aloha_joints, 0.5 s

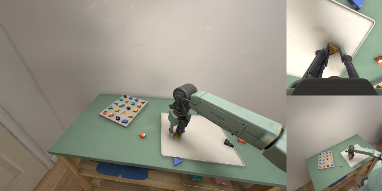R joints 79 105 -80 120 -72 91 23, 613 -115 30, 0 0 -100, -33 94 0, 32. Torso joints 581. Base. Camera 245 10 492, 84 10 -54, 11 -99 0
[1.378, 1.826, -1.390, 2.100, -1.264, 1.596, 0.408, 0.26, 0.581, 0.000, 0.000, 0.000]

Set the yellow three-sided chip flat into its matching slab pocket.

[1.355, 1.882, -1.330, 2.057, -1.188, 1.631, 0.471, 0.21, 0.581, 0.000, 0.000, 0.000]
